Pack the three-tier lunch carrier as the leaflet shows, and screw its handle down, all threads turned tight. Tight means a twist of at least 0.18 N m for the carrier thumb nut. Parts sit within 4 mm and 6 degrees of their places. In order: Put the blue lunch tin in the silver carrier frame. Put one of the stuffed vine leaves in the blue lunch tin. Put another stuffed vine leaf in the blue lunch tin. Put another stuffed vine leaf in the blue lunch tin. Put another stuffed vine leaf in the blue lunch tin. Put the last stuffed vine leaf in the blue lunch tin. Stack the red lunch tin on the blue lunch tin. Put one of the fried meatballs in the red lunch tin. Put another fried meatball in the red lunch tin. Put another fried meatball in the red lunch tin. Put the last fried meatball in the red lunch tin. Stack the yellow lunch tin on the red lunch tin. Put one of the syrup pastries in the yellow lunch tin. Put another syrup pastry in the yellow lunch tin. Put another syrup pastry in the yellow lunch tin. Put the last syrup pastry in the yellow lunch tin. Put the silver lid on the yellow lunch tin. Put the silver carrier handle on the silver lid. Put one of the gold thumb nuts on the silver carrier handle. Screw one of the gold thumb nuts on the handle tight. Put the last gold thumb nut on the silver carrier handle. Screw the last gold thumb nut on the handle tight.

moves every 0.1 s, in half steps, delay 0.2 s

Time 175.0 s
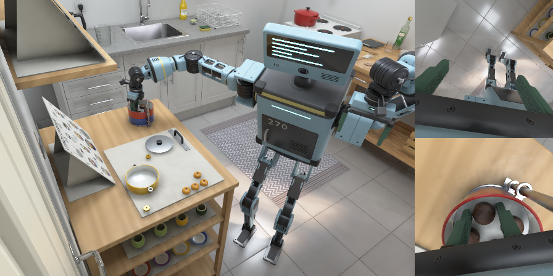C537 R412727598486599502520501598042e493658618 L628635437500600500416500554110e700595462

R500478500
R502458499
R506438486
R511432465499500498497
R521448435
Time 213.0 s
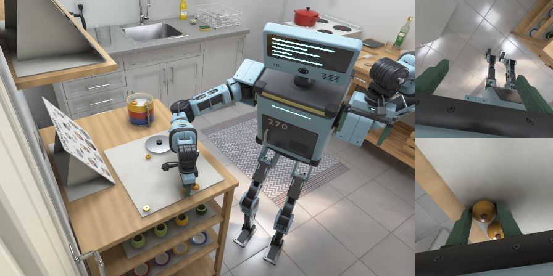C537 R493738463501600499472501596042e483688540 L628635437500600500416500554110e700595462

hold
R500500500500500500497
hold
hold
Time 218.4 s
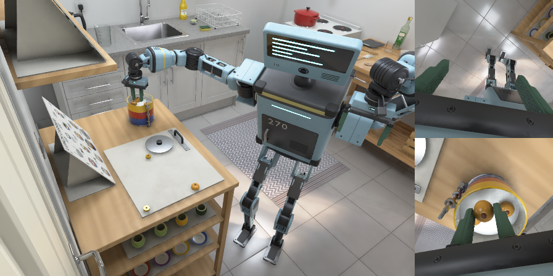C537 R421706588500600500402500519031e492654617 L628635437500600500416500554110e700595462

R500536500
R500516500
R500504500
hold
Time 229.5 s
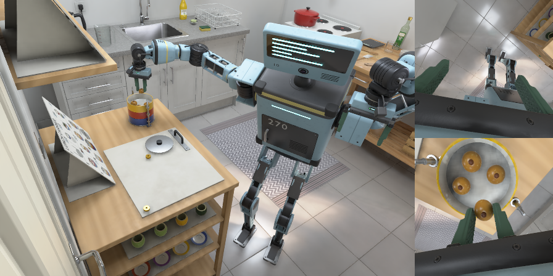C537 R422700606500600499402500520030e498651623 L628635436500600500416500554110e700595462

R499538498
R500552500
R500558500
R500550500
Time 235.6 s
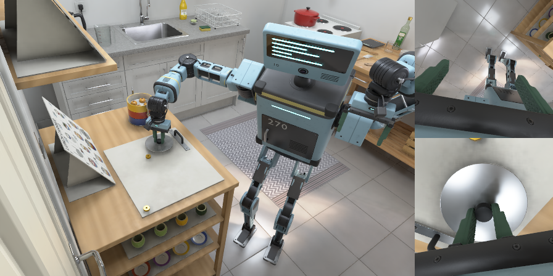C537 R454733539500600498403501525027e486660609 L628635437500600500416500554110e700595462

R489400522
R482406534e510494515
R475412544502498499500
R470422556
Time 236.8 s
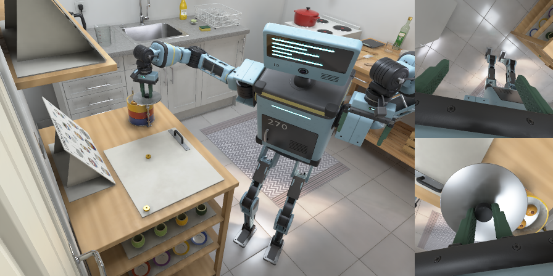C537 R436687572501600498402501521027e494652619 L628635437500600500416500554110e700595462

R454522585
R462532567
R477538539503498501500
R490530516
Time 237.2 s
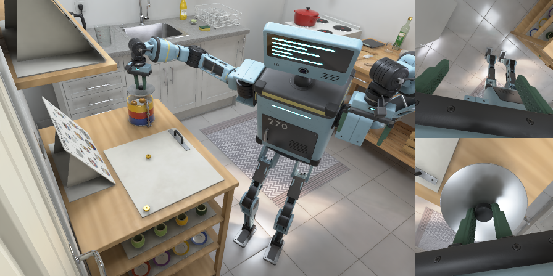C537 R425688592500600498402501520027e495652620 L628635437500600500416500554110e700595462

R498514505
R500502500
hold
hold
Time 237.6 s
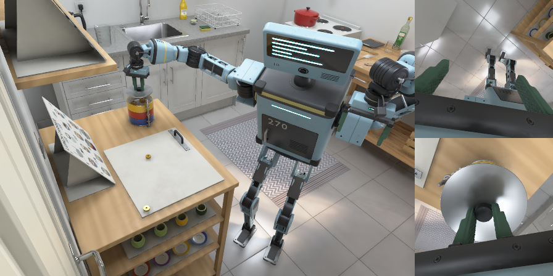C537 R422694597500600500402500519027e495652620 L628635436500600500416500554110e700595462

R499512498
R499524498
R498530501498500501500
R498532501
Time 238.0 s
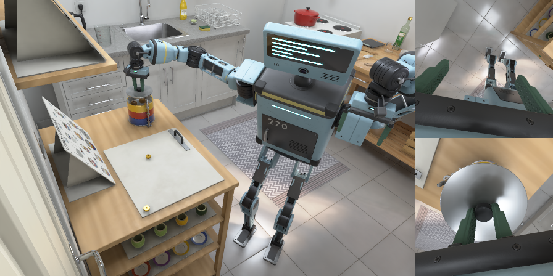C537 R421695597500600499402500519027e495652620 L628635437500600500416500554110e700595462

R500532500
R500530500500502500500
R500524500
R500516500
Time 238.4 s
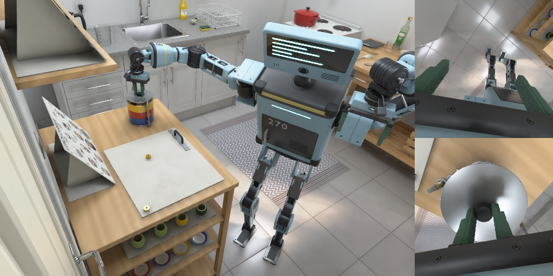C537 R421702597500600499402500519027e495652620 L628635437500600500416500554110e700595462

hold
R500500500
hold
hold
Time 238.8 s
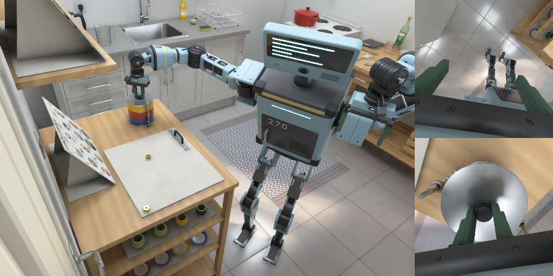C537 R421706597500600499402500520027e495652621 L628635437500600500416500554110e700595462

R500500500500500500513
hold
hold
hold
R500490500
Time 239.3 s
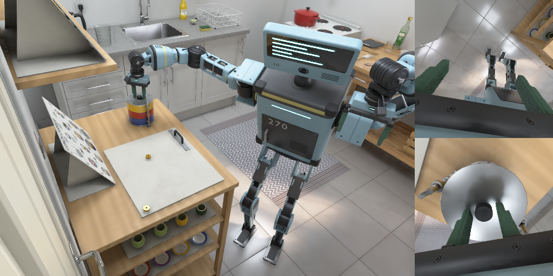C537 R421706597500600499402500520040e495652621 L628635437500600500416500554110e700595462

R500474500
R506452495500496500493e500502500
R517434485498490501500e502500504
R534438469496484500495
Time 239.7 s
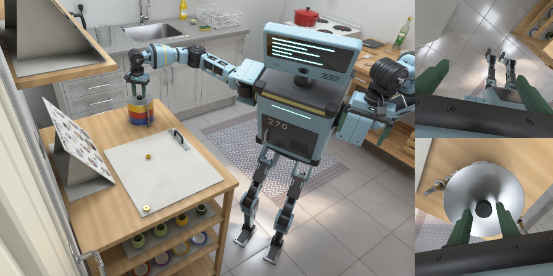C537 R421702597500600499402500520039e495652621 L628635437500600500416500554110e700595462

R557462453494480501500
R570488439493476499500
R575506437491474500500
R574518435490474498500e530504527
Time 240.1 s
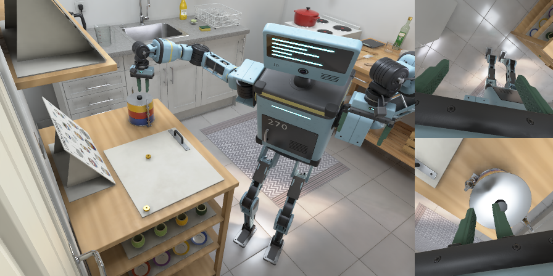C537 R431691589499600495400499506028e499651624 L628634437500600500416500554110e700595462

R574524435492474497500
R573530436492472497500
R574534437489470497500
R572536438489472497500
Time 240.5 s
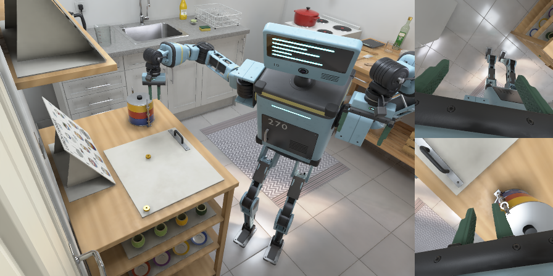C537 R447695575501599489401499486028e505650630 L628635437500600500416500554110e700595462

R570540439491472496500e505508506
R569544442491472496500e497512499
R568548440491474496500e495510498
R566552446493476495500e490508494
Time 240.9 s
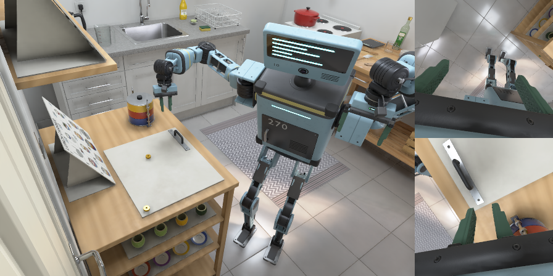C537 R463703562506598484406500465028e508651632 L628635437500600500416500554110e700595462

R560554451494476496500
R547552460494480496500
R530544476496488497500
R514530488497494499500
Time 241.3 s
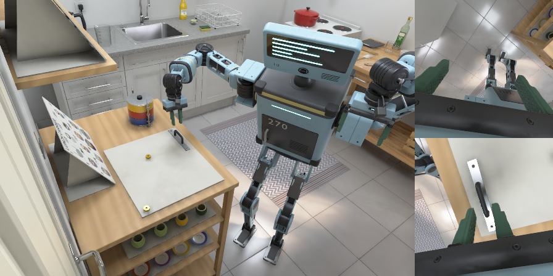C537 R477715550512597480414500448028e506653630 L628635436500600500416500554110e700595462

hold
hold
R501500502
hold
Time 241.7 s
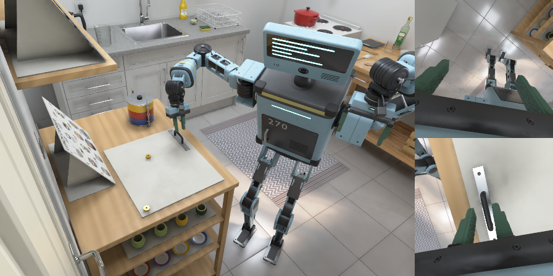C537 R480720548514597479417500445028e504653629 L628635437500600500416500554110e700595462

R500508500500498500500
R497520499
R497532499500498500500
R500544500
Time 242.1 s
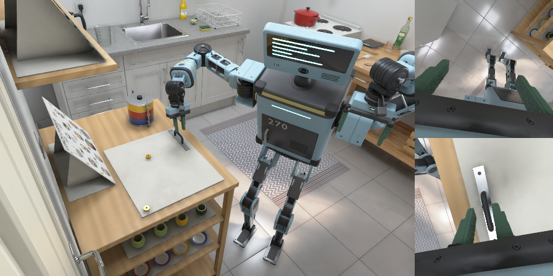C537 R480721548514597479417500444028e504653629 L628635437500600500416500554110e700595462

R500542500
R500532500
R500520500
hold
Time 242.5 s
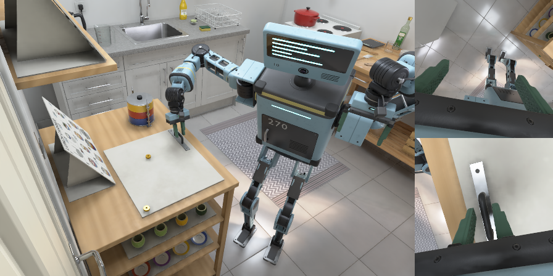C537 R480730548514597479417500444028e502653627 L628635437500600500416500554110e700595462

hold
hold
R500500500500500500472
hold
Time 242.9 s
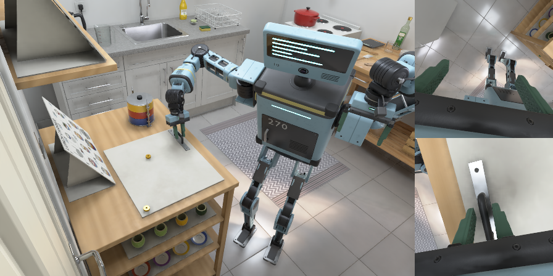C537 R480731548514597479417500444028e501653627 L628635437500600500416500554110e700595462

hold
hold
R500490500
R500472500e508504507
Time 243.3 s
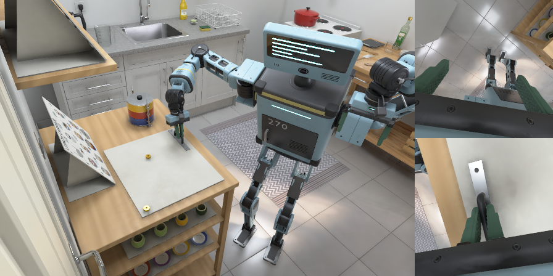C537 R480731548514597479417500444011e501653627 L628635437500600500416500554110e700595462

R496446505500498500500e513504511
R489422513e515500512
R475412522500498500500
R462414531
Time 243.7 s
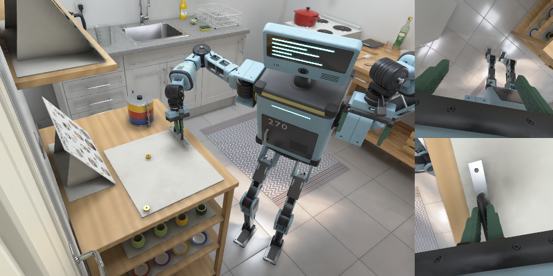C537 R479723549514597479418500443011e503654628 L628634437500600500416500554110e700595462

R453420540500498500500
R447428545500496500500
R440436549e500504500
R437442553500498500500e492506493
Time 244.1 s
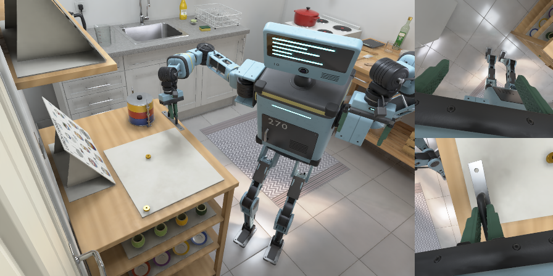C537 R470704556514597479419500442011e506652631 L628635436500600500416500554110e700595462

R434448554502498499500e485504488
R431454558
R429460559501496502500
R427466560
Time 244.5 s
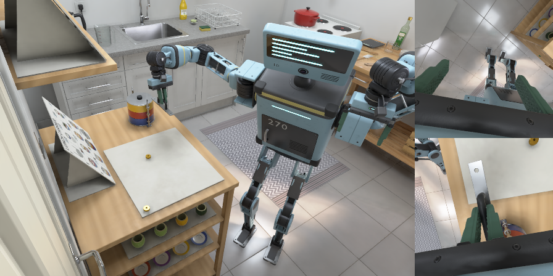C537 R456692568515597480420500440011e505653630 L628634437500600500416500553110e700595462

R425470563e472480472
R422476563503498501500e471470465
R422484563e465474457
R424496562501498502500e457488450
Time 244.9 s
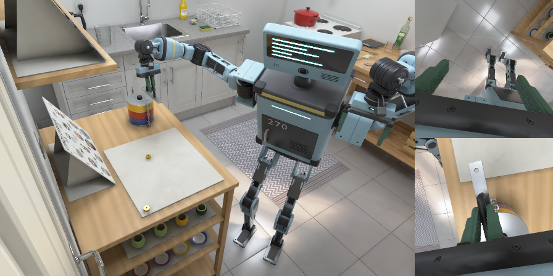C537 R440684582515597480421500439011e500651625 L628635437500600500416500554110e700595462

R438512550501498502500e464504456
R462528531e477508473
R481528516e490506489
Re496502497
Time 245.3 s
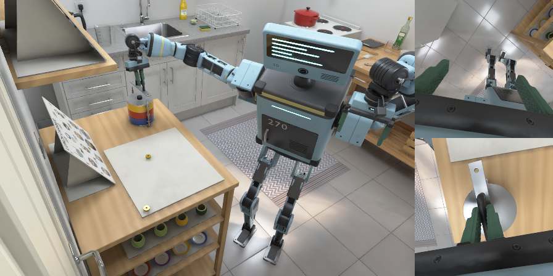C537 R425685593516597480422500437011e492649615 L628635436500600500416500554110e700595462

hold
R500500500
hold
R500504500
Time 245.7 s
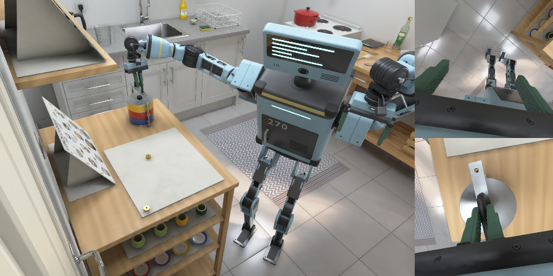C537 R424688595515597481422500437011e491649614 L628634437500600500416500554110e700595462

R500510500501500497500
R500514500
R500516500
R500514500
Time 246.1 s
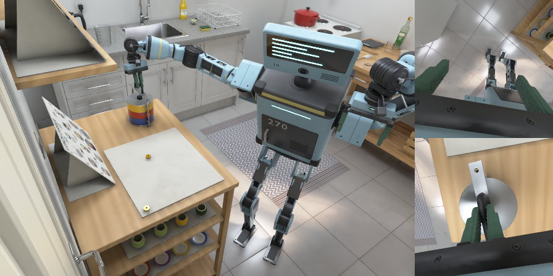C537 R424689595516597481422501437011e491650614 L628635437500600500416500554110e700595462

R500514500
R500516500
R500516500
R500514500
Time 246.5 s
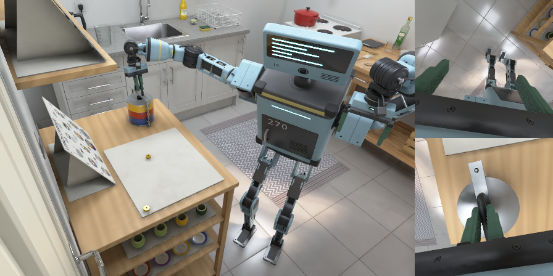C537 R424693594516597481422501438011e491650614 L628635437500600500416500554110e700595462

R500514500
R500510500
R500504500
hold
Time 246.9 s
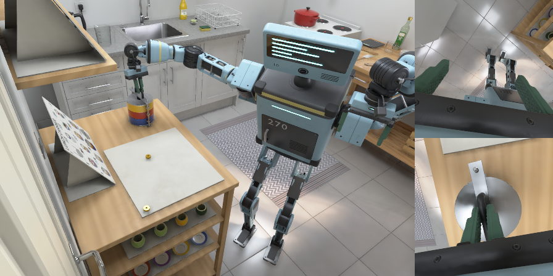C537 R424696594516597481422501438011e491650615 L628635437500600500416500554110e700595462

hold
hold
R500502500500500500517
hold
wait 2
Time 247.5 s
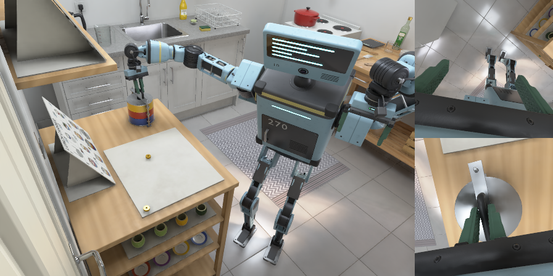C537 R424697594516597481422501437022e491650615 L628635437500600500416500554110e700595462

R500496500
R500480500
R501462497
R504444478503500501500
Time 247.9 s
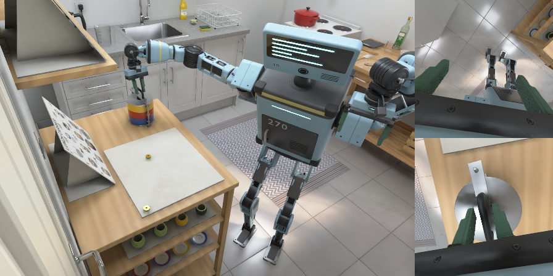C537 R424696594516597481422501437028e491650615 L628635437500600500416500554110e700595462

R510436454506500504506e502478495
R517446433508500507500e509460500
R521462415509500509500e510450497
R523476405509498509500e508448489
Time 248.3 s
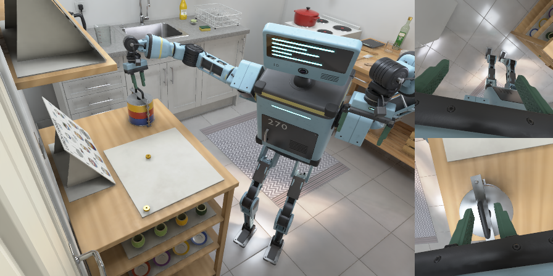C537 R425684588514598484422501438034e491648614 L628635437500600500416500554110e699595462

R524486402509500509500e501462484
R524494402509500509500
R525500404508500507500
R523512405508500507500
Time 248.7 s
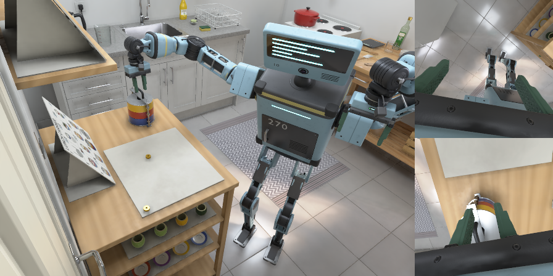C537 R431679567507599492422501438034e492638612 L628635437500600500416500554110e699595462

R521522413506500508500
R514528439504500507500
R507530465502500504500
R502520486
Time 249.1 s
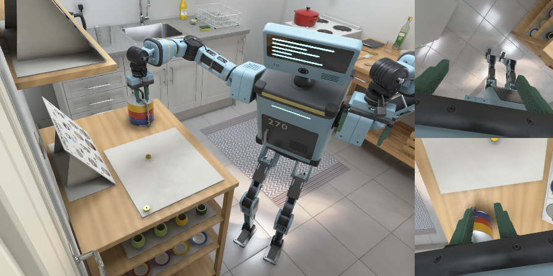C537 R436682548502600499422501437034e489635605 L628635436500600500416500554110e699595462

hold
R500500500
hold
hold
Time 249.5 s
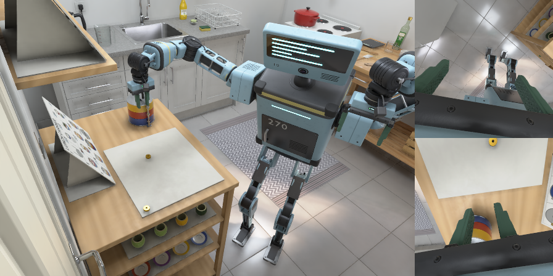C537 R437686545501600499422500438034e488635603 L628635437500600500416500554110e700595462

B502495507
B507487517
B511479527
B513474533
B513474534
